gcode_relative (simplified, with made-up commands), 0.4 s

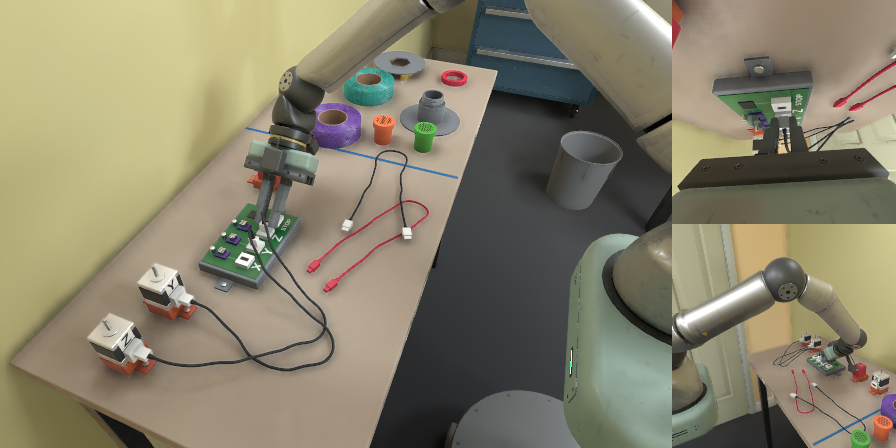R 620 22 49, 0 70 -71, -100 0 0, 14. Camera 300 488 578, 28 -66 -70, -92 -38 -1

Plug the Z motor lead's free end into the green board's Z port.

G91 G1 X0.0 Y0.1 Z0.0 A0.0 B0.0 C0.0 S28.8
